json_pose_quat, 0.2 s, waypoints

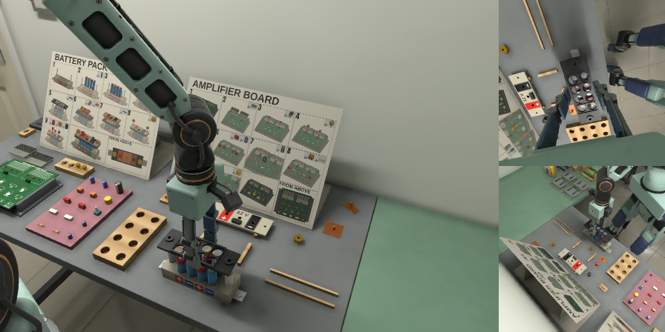R 379 54 112, 1 1 -100, -94 -34 -1, 53. Base. Camera 81 -350 675, 58 55 -59, 70 -72 2
{"arm": {"position": [0.379, 0.054, 0.112], "rotation": [0.004, -0.818, 0.575, -0.001], "gripper": 0.053}, "base": [0.000, 0.000, 0.000]}

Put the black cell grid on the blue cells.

{"arm": {"position": [0.379, 0.054, 0.107], "rotation": [0.005, -0.818, 0.575, -0.001], "gripper": 0.044}}
